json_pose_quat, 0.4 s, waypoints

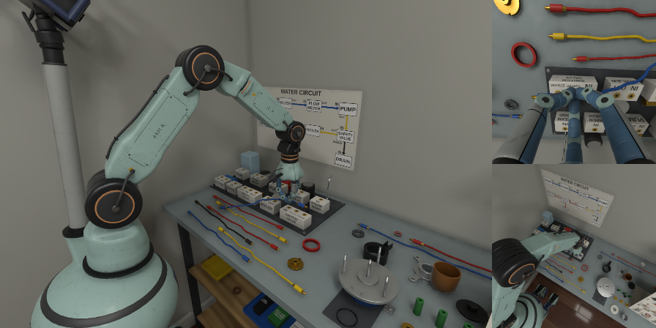R 494 -121 118, -1 0 -100, 46 89 -1, 0, tips 0 -3 147, 4 6 147, -11 7 145. Base. Camera -147 -632 590, 61 70 -38, 74 -67 -5
{"arm": {"position": [0.494, -0.121, 0.118], "rotation": [0.004, -0.236, -0.972, 0.003], "gripper": 0.000, "thumb": [0.000, -0.003, 0.147], "index": [0.004, 0.006, 0.147], "middle": [-0.011, 0.007, 0.145]}, "base": [0.000, 0.000, 0.000]}

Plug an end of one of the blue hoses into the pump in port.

{"arm": {"position": [0.523, -0.172, 0.087], "rotation": [0.000, -0.230, -0.973, 0.004], "gripper": 0.024, "thumb": [0.000, 0.020, 0.131], "index": [-0.023, -0.013, 0.123], "middle": [0.012, -0.007, 0.128]}}
